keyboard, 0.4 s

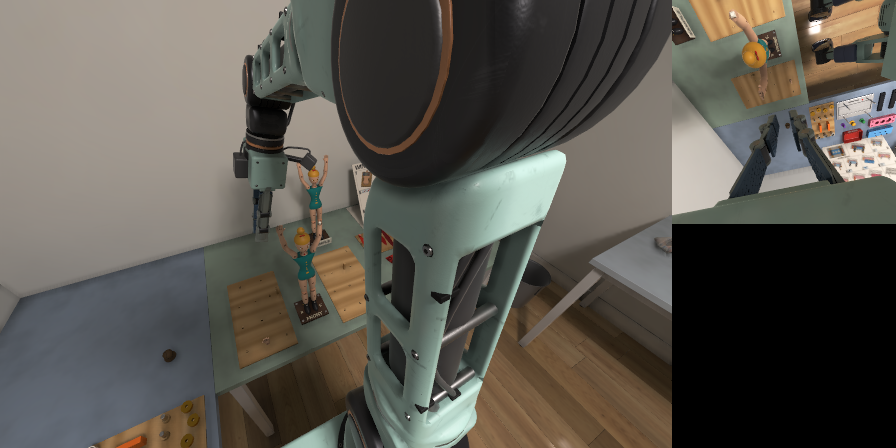R -163 354 405, -21 97 -9, 41 1 -91, 21. Base. Camera 766, 0 64 77, 100 0 0

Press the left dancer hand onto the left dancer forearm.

> a16 f96 s22 i1 l4
